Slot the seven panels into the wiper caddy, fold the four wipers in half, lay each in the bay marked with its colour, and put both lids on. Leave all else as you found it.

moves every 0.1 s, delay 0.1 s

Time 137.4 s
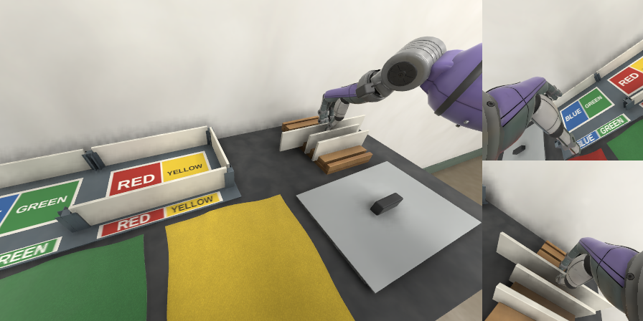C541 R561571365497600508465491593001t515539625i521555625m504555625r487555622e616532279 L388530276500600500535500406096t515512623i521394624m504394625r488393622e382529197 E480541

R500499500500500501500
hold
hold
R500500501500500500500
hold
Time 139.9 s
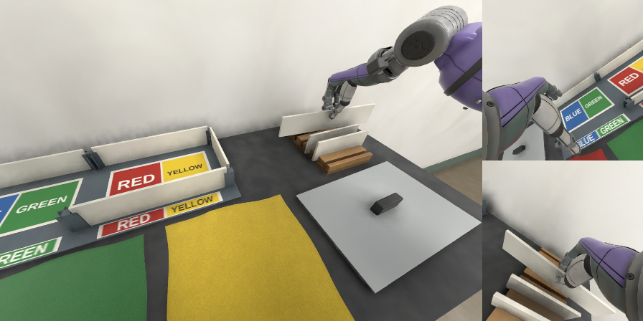C541 R562560365497600508464491593001t516539625i522555626m504555625r487553622e616531280 L388530276500600500535500406096t515512623i521394624m504394625r488393622e382529197 E480541

R496469499
R488476493
R477486487
R469495483499499500500
R466500481e495495506
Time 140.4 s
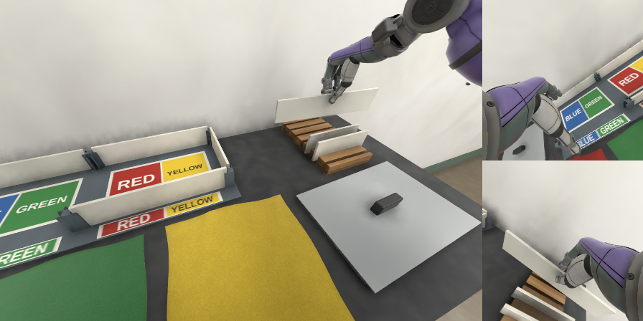C541 R555549361497600508464491593001t516539625i522555626m504555625r487553622e614529283 L388530276500600500535500406096t515512623i521394624m504394625r488393622e382529197 E480541

R465502480e493495507 Le499501500
R465501480500499500500e493495508
R465502480e491497511
R464500480500499500500e489494512
R464501480t499522491i498486494r501496498
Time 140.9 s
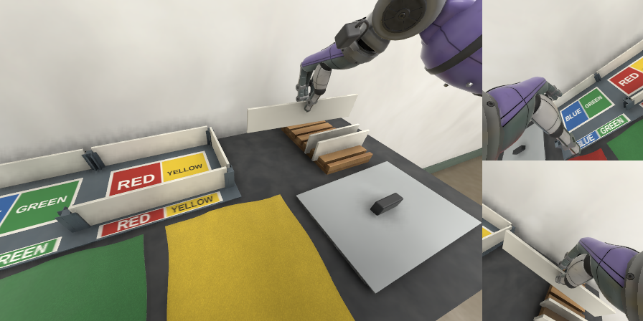C541 R539549352497600508463492592001t516539625i522555626m504555625r487553622e610526287 L388530276500600500535500406096t515512623i521394624m504394625r488393622e382529197 E480541

R465501480499498500500
R465501480
R465501480
R465501481500499500500r500497499
R465501480
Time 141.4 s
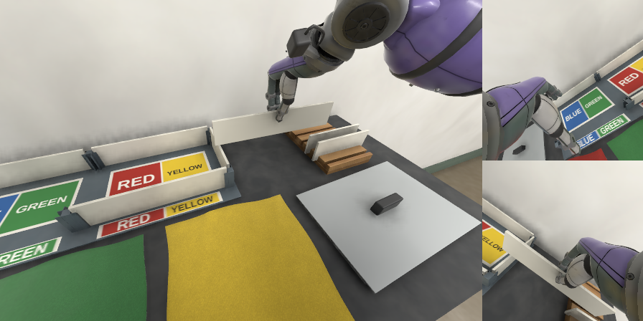C541 R519550341497600507461492592001t516539625i522555626m504554625r488553621e602524295 L388530276500600500535500406096t515512623i521394624m504394625r488393622e382529197 E480541

R465501480e475490517
R465501480500499500500e473490517
R464501480e472491517
R465501480499499500500e468490516
R465501480499499500500
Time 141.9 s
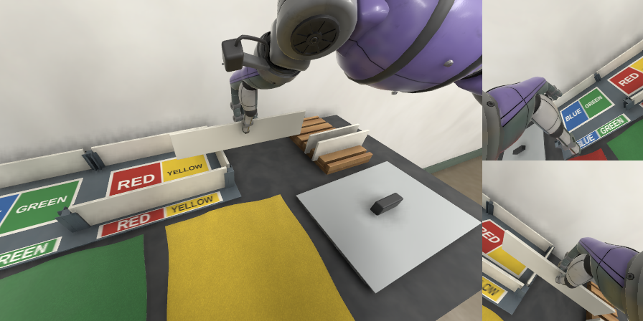C541 R501551331497600507460492591001t515539625i522555626m504554625r488553622e589520304 L388530276500600500535500406096t515512623i521394624m504394625r488393622e382529197 E480541

R465501480
R465501480500499500500
R465501481500499500500
R465501481500498500500e463491508
R465501481
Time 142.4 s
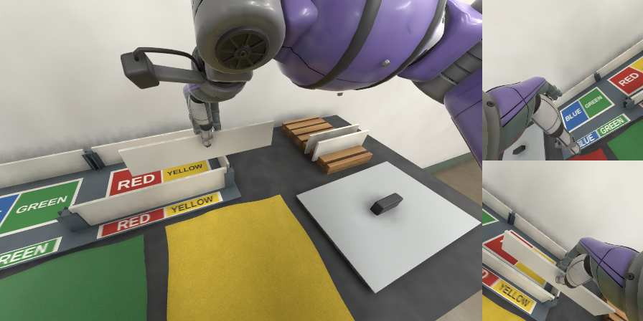C541 R483552320497600506458493591001t515539625i522555626m504554625r488553622e570516311 L388530276500600500535500406096t515512623i521394624m504394625r488393622e382529197 E480541

R467501481
R468501481
R471501483500499500500
R477500487
R483500491
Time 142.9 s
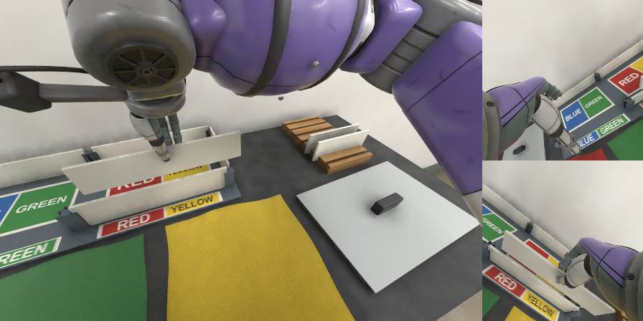C541 R467552311497600506457493590001t515539625i522555626m504554625r488553622e551513313 L388530276500600500535500406096t515512623i521394624m504394625r488393622e382529197 E480541

R489500494e490496499
R495500497
hold
Rr501496498
hold
hold
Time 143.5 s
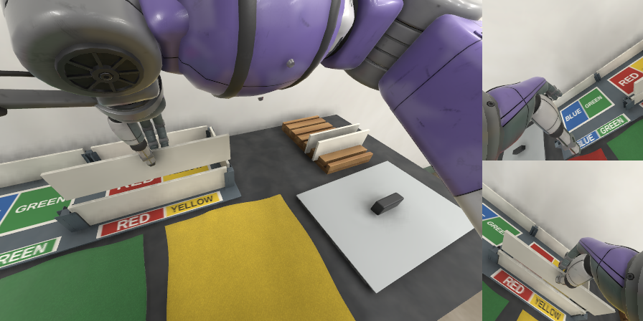C541 R463552309497600506457493590001t515539625i522555626m504554625r488553622e545511312 L388530276500600500535500406096t515512623i521394624m504394625r488393622e382529197 E480541

B500502500
B500506500
B500511500
B500515500
B500518500
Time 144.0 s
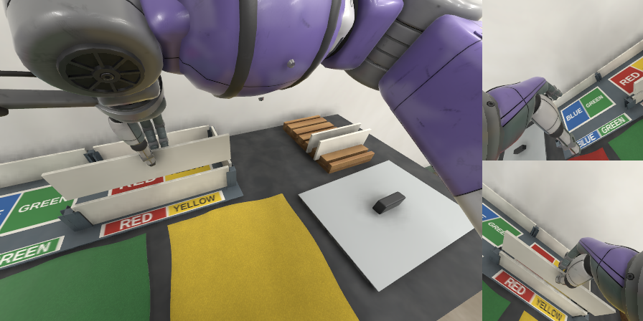C541 R463552309497600506456493590001t515539625i522555626m504554625r488553621e545511312 L388530276500600500535500406096t515512623i521394624m504394625r488393622e382529197 E480541

B500522500
B500526500
B500530500
R498499499 B500532500
B500535500
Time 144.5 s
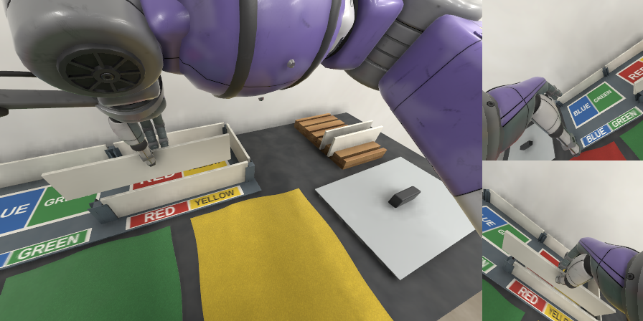C541 R463552309497600506456493590001t515539625i522555626m504554625r488553621e544511311 L388530276500600500535500406096t515512623i521394624m504394625r488393622e380529197 E480541

B500536500
B500538500
R500500500 B500539500
B500540500
B500541500
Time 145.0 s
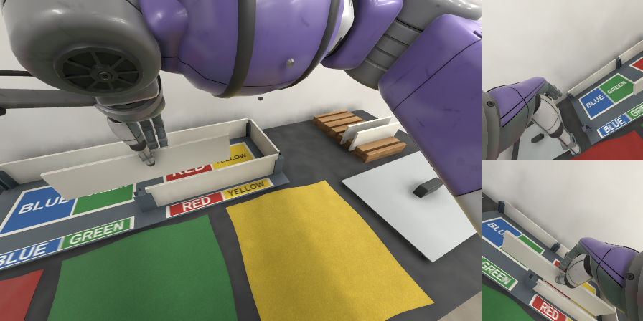C541 R463552309497600506456493590001t515539625i522555626m504554625r488553621e545511312 L388530276500600500535500406096t515512623i521394624m504394625r488393622e382529197 E480541

B500541500
B500540500
B500538500
B500537500
B500535500
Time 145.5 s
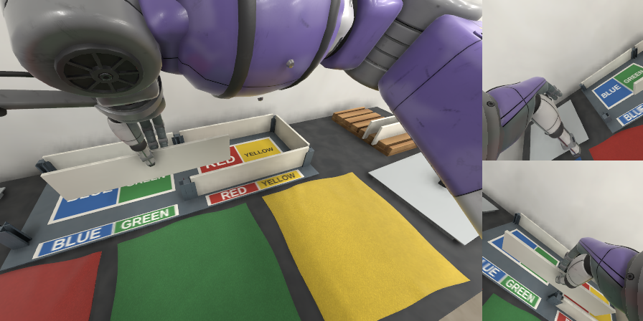C541 R463552309497600506456493590001t515539625i522555626m504554625r488553621e545511312 L388530276500600500535500406096t515512623i521394624m504394625r488393622e382529197 E480541

B500532501
B500529500
B500526500
B500523500
Ri498486494m500497499 B500519500
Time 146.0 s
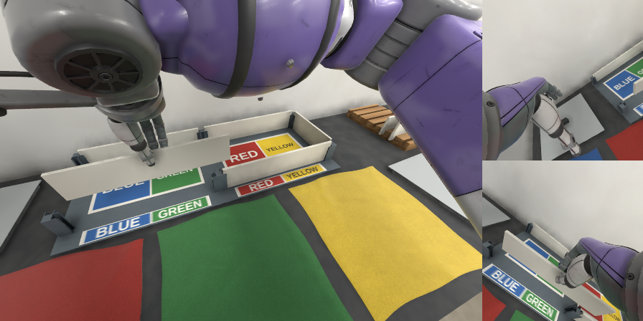C541 R463552309497600506456493590001t515539625i522555626m504554625r488553621e545511312 L388530276500600500535500406096t515512623i521394624m504394625r488393622e382529197 E480541

B500516500
B500511500
B500507500
hold
hold
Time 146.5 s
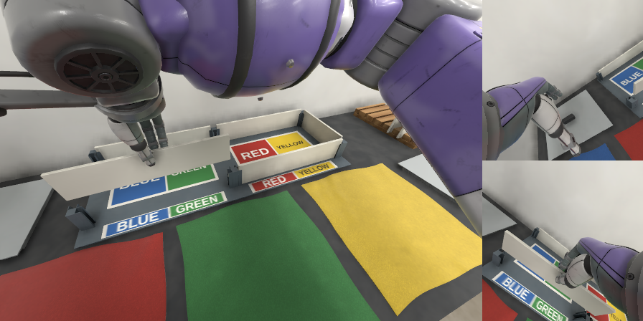C541 R463552309497600506456493590001t515539625i522555626m504555625r488553621e546511312 L388530276500600500535500406096t515512623i521394624m504394625r488393622e382529197 E480541

hold
R501504500500500499500
R501509499500500498500
R501512499
R501512499
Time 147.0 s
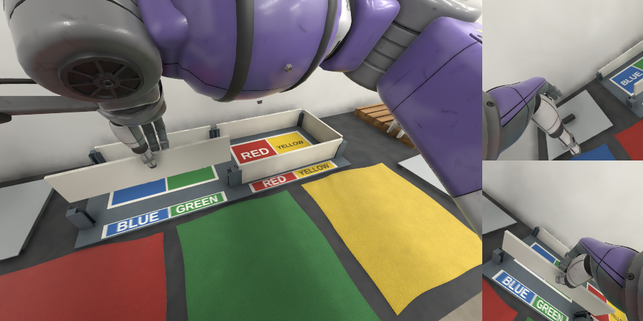C541 R463554309499600506456494590001t515539625i522555626m504555625r488553621e545512312 L388530276500600500535500406096t515512623i521394624m504394625r488393622e382529197 E480541

hold
R500503500
hold
R500500500
hold
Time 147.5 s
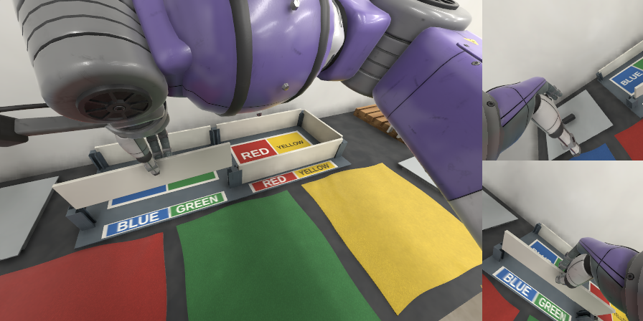C541 R463557308499600506456494590001t515539625i522555626m504555625r488553621e545514313 L388530276500600500535500406096t515512623i521394624m504394625r488393622e382529197 E480541

R500500500500500499500
R499500500
R499501500
R500503500i498485493r500497499
R500504500
R500505500
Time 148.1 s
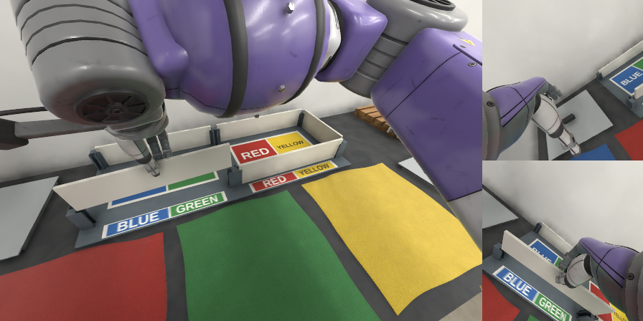C541 R463558308500600506456494590001t515539625i523555626m504555625r488553622e544514313 L388530276500600500535500406096t515512623i521394624m504394625r488393622e382529197 E480541

R499504499r501495498
R498504499
R498503499
R500504500500500501500
R500500500500500500500
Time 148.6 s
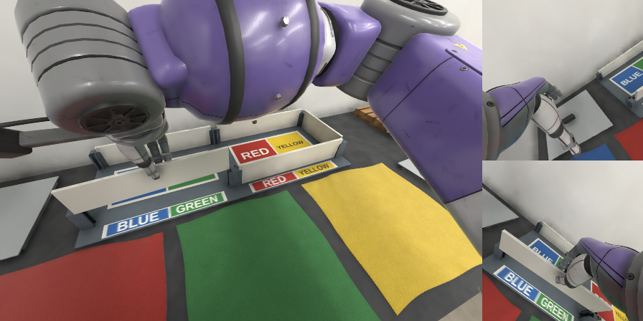C541 R463560308500600507456494590001t515539625i523554625m504554625r488553622e543515313 L388530276500600500535500406096t515512623i521394624m504394625r488393622e382529197 E480541

hold
R499500500
hold
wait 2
R499498499500500501500
R499497499
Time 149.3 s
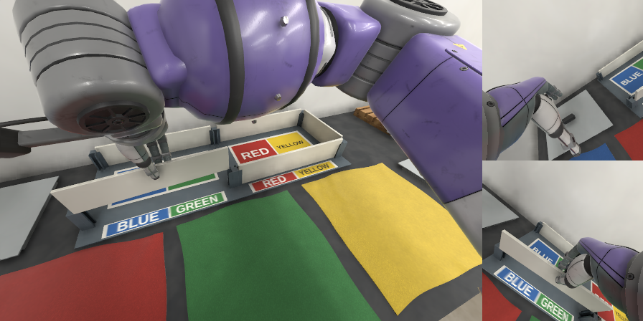C541 R463560308500600507456494590001t515539625i523554625m504555625r488553622e543515313 L388530276500600500535500406096t515512623i521394624m504394625r488393622e382529197 E480541

R500496500499501500500
R501496501499502498500
R501496501499502497500
R500497501499503497500
hold
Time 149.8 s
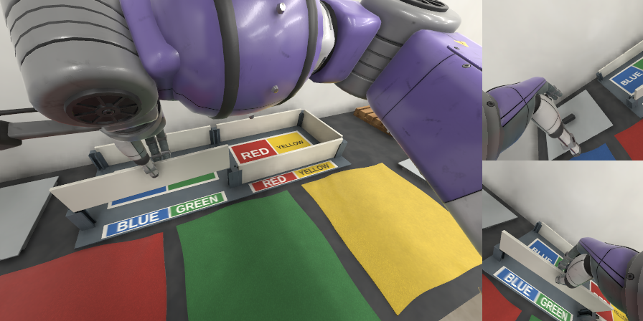C541 R463558308501600505458496591001t515539625i523554625m504555625r488553622e543514313 L388530276500600500535500406096t515512623i521394624m504394625r488393622e382529197 E480541

R500499500500502499500
hold
hold
hold
R501500501
hold
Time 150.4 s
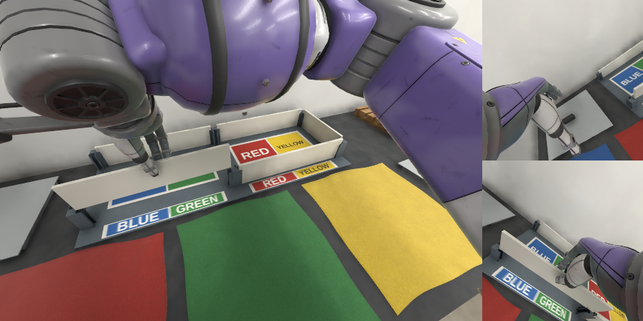C541 R463558308503600505461497592001t515539625i523554625m504555625r488553622e541513312 L388530276500600500535500406096t515512623i521394624m504394625r488393622e382529197 E480541

R502502501
R501503500
R500504500499500499500
R499504500
R498503500
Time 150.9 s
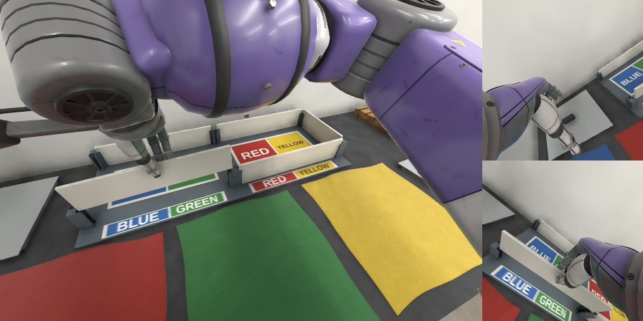C541 R463559308504600504461498592001t515539625i523554625m504555625r488553622e541514312 L388530276500600500535500406096t515512623i521394624m504394625r488393622e382529197 E480541

R498502499
hold
hold
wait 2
R499500500500499501500
R500501500
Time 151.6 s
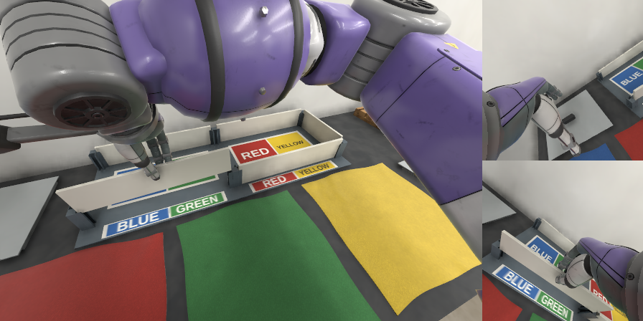C541 R463560308504600504461498592001t515539625i523554625m504555625r488553622e541515313 L388530276500600500535500406096t515512623i521394624m504394625r488393622e382529197 E480541

R500502500500500502500
R500502500500500502500
R501503500
R501504500499500502500
R501504500
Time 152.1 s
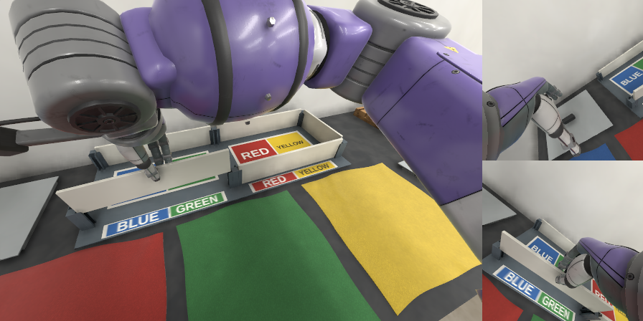C541 R462561308502600504460497592001t515539625i523554625m504555625r488553622e542516313 L388530276500600500535500406096t515512623i521394624m504394625r488393622e382529197 E480541

R501503500t501523491m500496498r501494497
R500503500
hold
Rr500496498
hold
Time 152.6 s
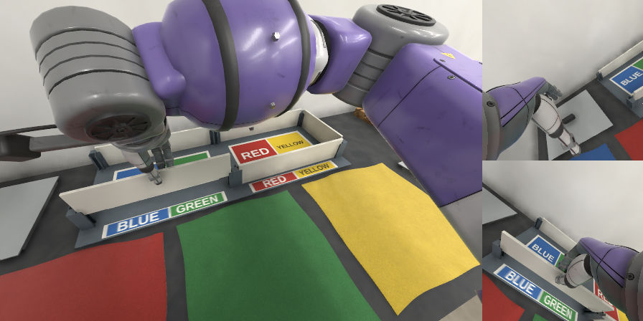C541 R463563308500600503460497592001t516538625i523554625m504554625r489553621e543517313 L388530276500600500535500406096t515512623i521394624m504394625r488393622e382529197 E480541

hold
R500500500
hold
R501502500
R501503501
R501504501499500501500
R500505501
R500506500
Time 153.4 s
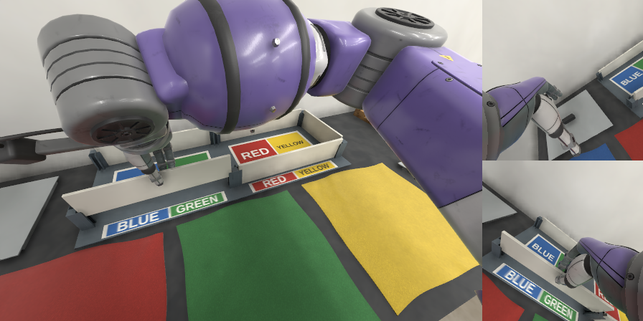C541 R463564309500600503460498592001t516538625i523554625m504554625r488553621e543518314 L388530276500600500535500406096t515512623i521394624m504394625r488393622e382529197 E480541

R500506500
R500505500
R500505500
R500506500
R500506500
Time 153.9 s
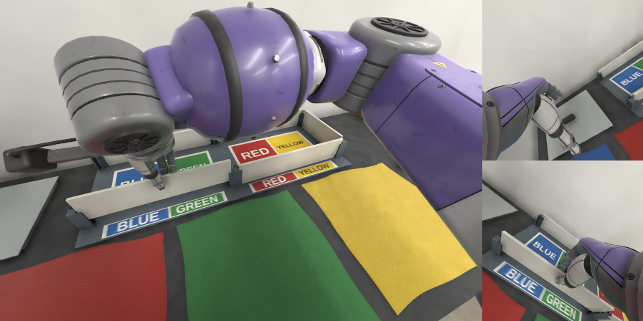C541 R463567309499600502460498592001t516538625i523554625m504554625r488553621e544520314 L388530276500600500535500406096t515512623i521394624m504394625r488393622e382529197 E480541

R500506500
R500506500e500500500
R500505500
R500505500
R500505500
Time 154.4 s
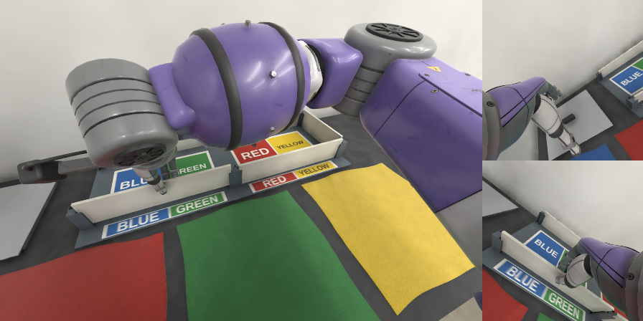C541 R463571309499600502460498592001t516538625i523554625m504554625r488553621e543521314 L388530276500600500535500406096t515512623i521394624m504394625r488393622e382529197 E480541

R500504500
R500502500
R500502500
hold
hold
R500500500
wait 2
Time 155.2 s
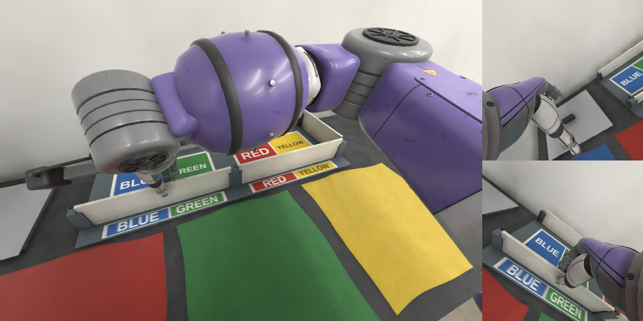C541 R463572309499600502460498592001t516538625i523554625m504554625r488553621e543522314 L388530276500600500535500406096t515512623i521394624m504394625r488393622e382529197 E480541

hold
R500500500
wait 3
Rt501520492i497488495m500498499
Rt500509497i498495498m500499499r500498499
Rt500499500i501500500m500501500r500501500
Rt500499500i501501500m500501500r500501500
Rt500499500i501502500m500502500r500502500
Rt500498500i500502500m500503500r500503500
Rt500496500i501504500m500505500r500505500
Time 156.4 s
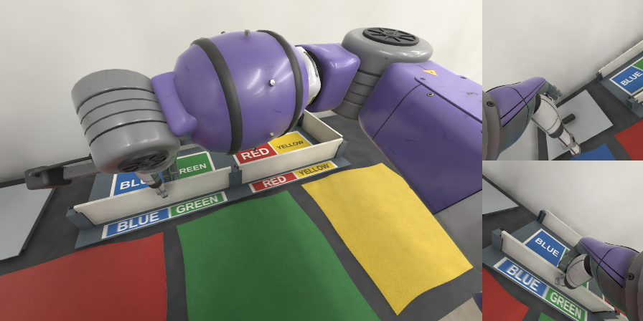C541 R463572309499600502460498592005t516536625i523556625m504556625r488555621e543522314 L388530276500600500535500406096t515512623i521394624m504394625r488393622e382529197 E480541

Ri499505500r500505500
Rt500498499i498503500r500504500
hold
hold
hold
hold
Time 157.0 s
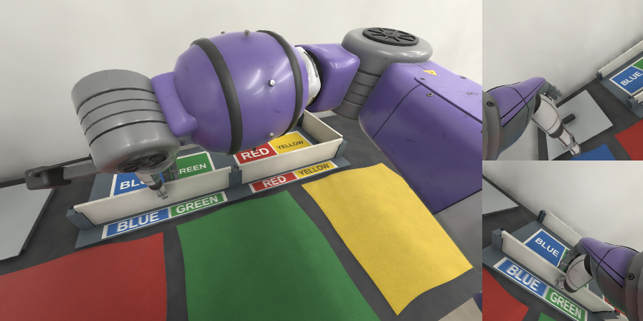C541 R463572309499600502460498592013t516532624i521561625m504561625r488561621e543522314 L388530276500600500535500406096t515512623i521394624m504394625r488393622e382529197 E480541

R500497500
R500492500
R500485500
R501481500
R501482500
R500485500
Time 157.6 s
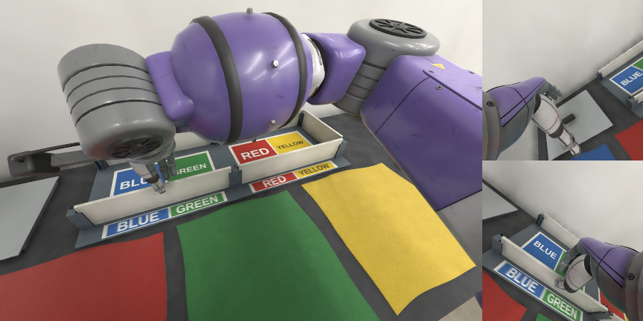C541 R463568309499600502460498592013t516532624i521560625m504561625r488561621e544520314 L388530276500600500535500406096t515512623i521394624m504394625r488393622e382529197 E480541

R500490500
hold
hold
hold
R504500502
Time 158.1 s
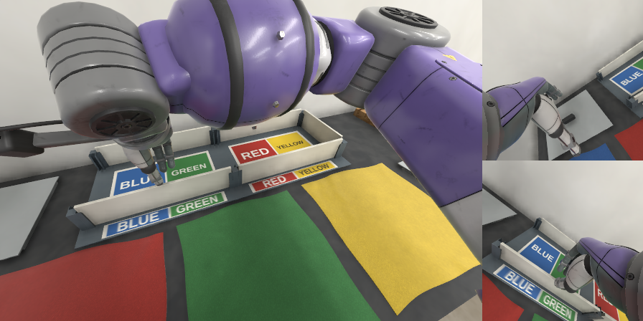C541 R463563309499600502460498592013t516532624i521560625m504561625r488561621e544518314 L388530276500600500535500406096t515512623i521394624m504394625r488393622e382529197 E480541

R510499505
R517498508
R523497511e527498500
R531496514501500500500e536498498
R538495517e544500496
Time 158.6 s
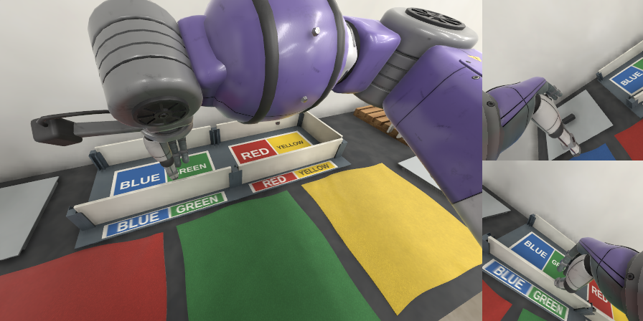C541 R471562312499600502460498592013t516532624i521560625m504561625r488561621e551518314 L388530276500600500535500406096t515512623i521394624m504394625r488393622e382529197 E480541

R541495519501501501500e548503493
R543494520501501501500
R544494520502501500500
R544495520
R543496520501501500500
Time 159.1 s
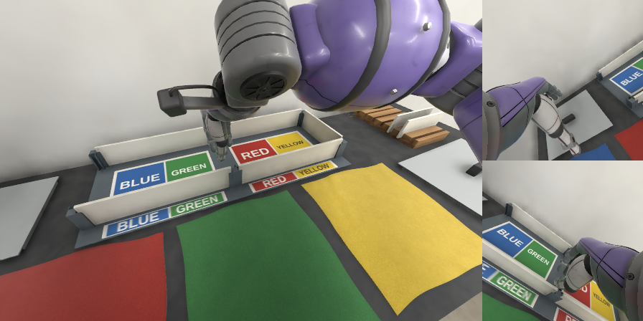C541 R490559321498600505461495592013t516532624i521560625m504561625r488561621e576520310 L388530276500600500535500406096t515512623i521394624m504394625r488393622e382529197 E480541

R542497520501501501500e543508478
R542498520e542506475
R543498520501500500500
R543499521
R543500521501501500500
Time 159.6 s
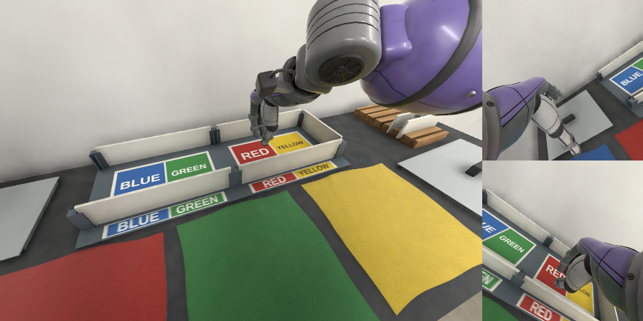C541 R514558333497600507462493592013t516532624i521560625m504561625r488561621e598524298 L388530276500600500535500406096t515512623i521394624m504394625r488393622e382529197 E480541

R543501521
R543501520
R543502520
R543503521500501500500
R542503521
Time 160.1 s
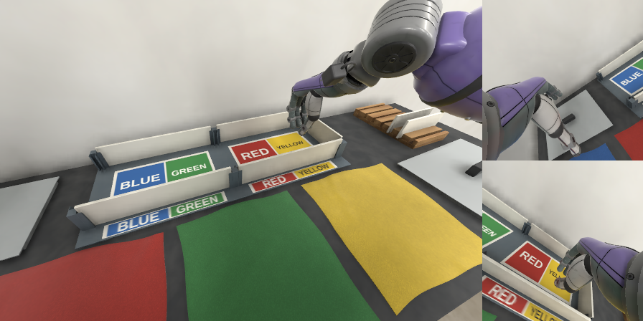C541 R537559344497600507463492592013t516532624i521560625m504561625r488561621e612529285 L388530276500600500535500406096t515512623i521394624m504394625r488393622e382529197 E480541

R542503520
R542503520
R539503519
R534502517500501500500
R528502514
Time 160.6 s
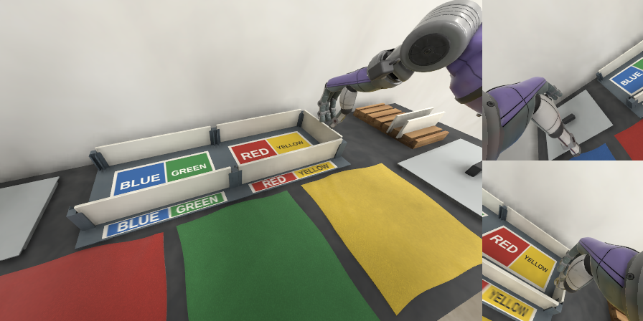C541 R558560354497600507463492593013t516532624i521560625m504561625r488561621e618531276 L388530276500600500535500406096t515512623i521394624m504394625r488393622e382529197 E480541

R520502510
R514501507
R507500503
hold
hold
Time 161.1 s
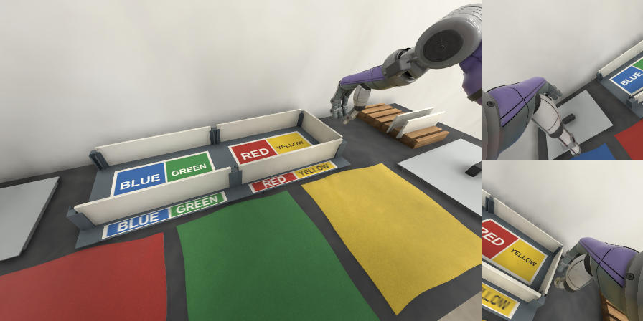C541 R566561358497600507464492593013t516532624i521560625m504561625r488561621e619532273 L388530276500600500535500406096t515512623i521394624m504394625r488393622e382529197 E480541

hold
B500499500
B500496500
B500492500
B500488500
B500483500
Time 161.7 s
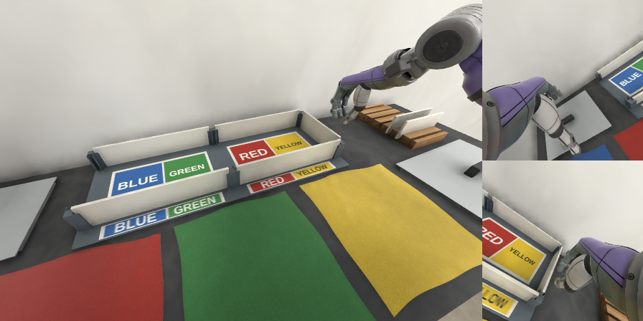C541 R566561358497600507464492593013t516532624i521560625m504561625r488561621e619532273 L388530276500600500535500406096t515512623i521394624m504394625r488393622e381529197 E480541

B500479500
B500475500
B500473500
B500470499
B500467499
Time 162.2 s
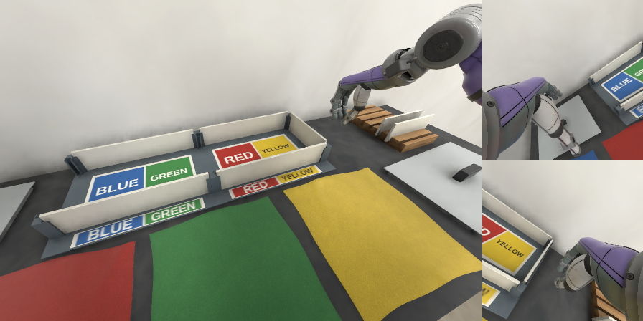C541 R566561358497600507464492593013t516532624i521560625m504561625r488561621e618532273 L388530276500600500535500406096t515512623i521394624m504394625r488393622e380529197 E480541

B500464500
B500462500
B499461500
B499461499
B500460500
